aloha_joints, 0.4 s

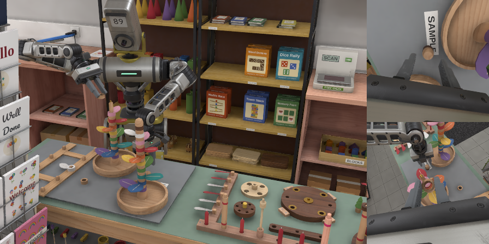R joints 132 48 -106 112 -67 49 13, 458 -71 1202, 45 57 -69, 78 -62 0, 26. L joints 104 11 -126 56 -59 72 87, 576 116 942, 0 0 -100, 79 -62 0, 50. Torso joints 415. Base. Camera 2018 259 1800, -91 0 -42, 0 100 0
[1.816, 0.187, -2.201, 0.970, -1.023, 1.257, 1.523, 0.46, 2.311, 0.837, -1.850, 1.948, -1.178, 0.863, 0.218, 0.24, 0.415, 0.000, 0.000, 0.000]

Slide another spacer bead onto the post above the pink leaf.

[1.816, 0.187, -2.201, 0.969, -1.023, 1.257, 1.523, 0.46, 2.283, 0.716, -1.858, 1.913, -1.240, 0.802, 0.315, 0.00, 0.415, 0.000, 0.000, 0.000]
